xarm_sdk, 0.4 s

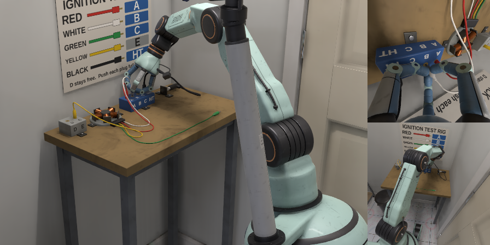R 615 -76 855, 25 49 -84, 38 74 55, 6, tips 0 -8 129, 11 5 132, -12 5 132. Base. Camera -608 1129 1480, 58 -71 -40, -77 -64 1
arm.set_servo_cartesian([615.2, -75.7, 854.9, 146.7, 0.0, 152.9])
arm.set_gripper_position(34)
arm.move_thumb(0.0, -7.6, 128.5)
arm.move_index(10.6, 5.5, 132.2)
arm.move_middle(-11.8, 5.3, 131.8)
base.move(0.0, 0.0, 0.0)

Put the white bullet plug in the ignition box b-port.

arm.set_servo_cartesian([615.4, -76.1, 852.6, 147.1, -0.1, 152.9])
arm.set_gripper_position(33)
arm.move_thumb(0.0, -8.8, 128.4)
arm.move_index(11.5, 6.3, 131.8)
arm.move_middle(-12.0, 6.0, 131.6)
base.move(-0.1, 0.0, 0.0)
